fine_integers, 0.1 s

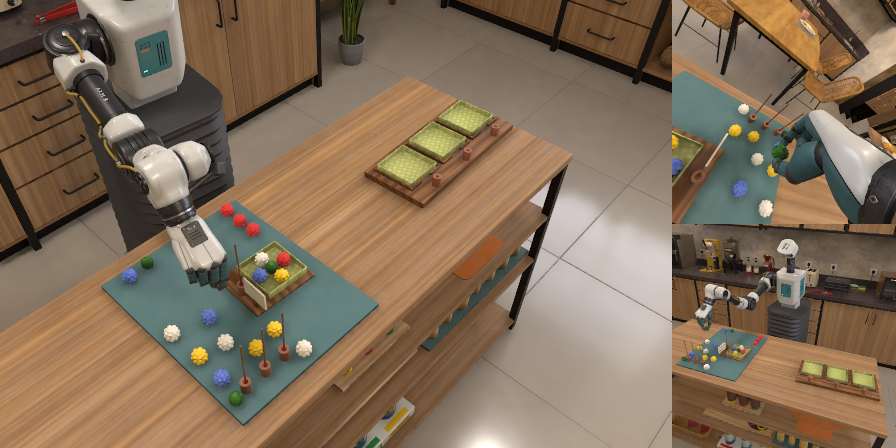R 724 -239 185, -1 0 -100, 100 -1 -1, 9, tips 16 30 124, 16 64 125, 7 44 64, -10 42 58, -21 41 52. Base. Camera 1457 -553 1095, -54 45 -71, 64 77 0
72374,-23944,18547,-22320,-22032,27,913,1566,3020,12413,1553,6422,12528,657,4445,6410,-1001,4214,5761,-2140,4079,5231,0,0,0

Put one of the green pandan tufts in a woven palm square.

72394,-24172,18463,-22324,-22032,28,0,1573,3503,12247,1608,5888,12385,656,4447,6402,-1043,4160,5812,-2086,4039,5260,-153,769,97
